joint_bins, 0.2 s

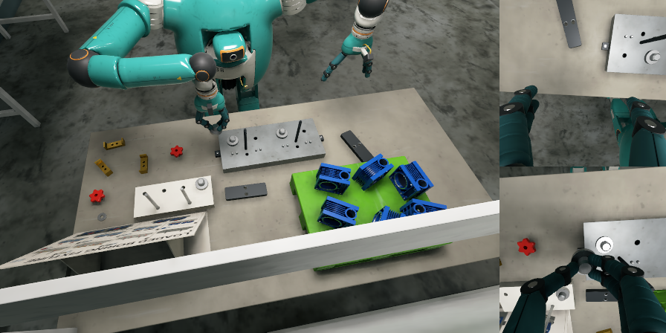R joints 92 51 -69 117 92 -91 -4, 383 -87 143, 1 0 -100, 0 100 0, 12, tips 0 -14 144, 12 15 146, -12 15 146. L joints 88 113 -68 130 -70 86 -51, 305 380 221, 0 1 -100, 1 -100 -1, 126, tips 0 75 145, 12 -74 147, -12 -74 147. Torso joints 471. Base. Camera 949 -52 822, -50 7 -87, 17 99 -1

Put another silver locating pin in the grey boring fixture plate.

135 103 124 126 126 128 152 1 128 128 128 128 128 128 128 128 128 128 128 128 128 128 128 128 255 128 128 128 128 128 128 128 128 128 128 128 128 128
